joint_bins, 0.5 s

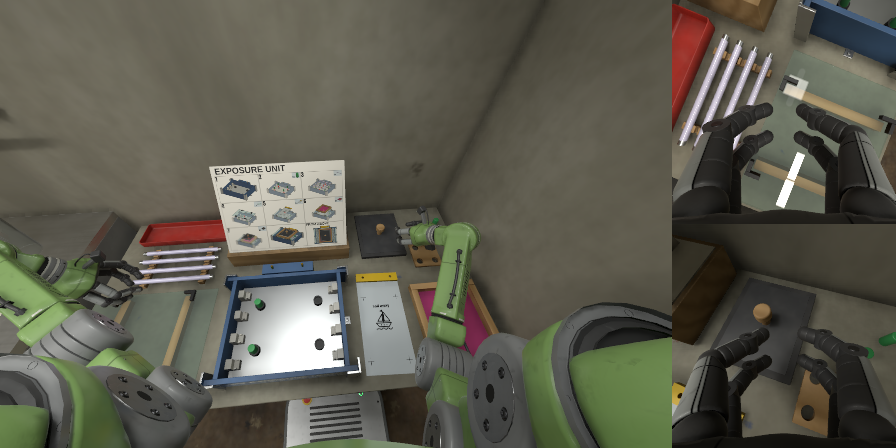R joints 25 -16 49 77 58 -92 74, 583 -295 112, 65 24 -72, 34 -94 -1, 31, tips 18 -23 146, 18 23 147, -18 24 146, -18 -23 147. L joints 57 19 66 17 87 -154 37, 413 543 170, 15 -40 -90, -93 -36 0, 25, tips 18 21 146, 18 -20 146, -18 -20 146, -18 20 146. Torso joints 746. Base. Camera 109 -4 767, 63 -5 -78, -8 -100 0

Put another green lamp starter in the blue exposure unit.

148 175 104 83 98 170 130 62 128 128 128 128 128 128 128 128 128 128 128 128 128 128 128 128 128 128 128 51 128 128 128 128 128 128 128 128 128 128 128 128 128 128 128 128
